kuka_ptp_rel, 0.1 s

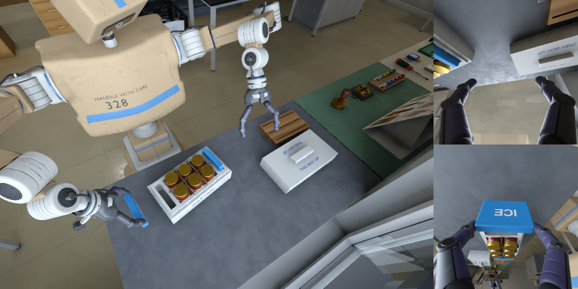R joints 116 29 -110 88 -59 35 -30, 445 -146 109, -5 42 -91, -99 -12 0, 95, tips 0 -57 146, 0 54 147. L joints 133 66 -105 127 -73 0 48, 437 331 176, 55 -15 -82, 26 97 0, 108, tips 0 62 146, 0 -62 147. Torso joints 408. Base. Camera 750 -44 741, -49 31 -82, 51 86 2

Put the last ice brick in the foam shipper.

R: PTP_REL {A1 2.06, A2 -2.43, A3 0.46, A4 -2.18, A5 -1.00, A6 2.57, A7 0.50}
R: GRIP(79.6)
R: SET_thumb({thumb_x 0.0, thumb_y 1.1, thumb_z 1.0})
R: SET_index({index_x 0.0, index_y -1.1, index_z 0.0})
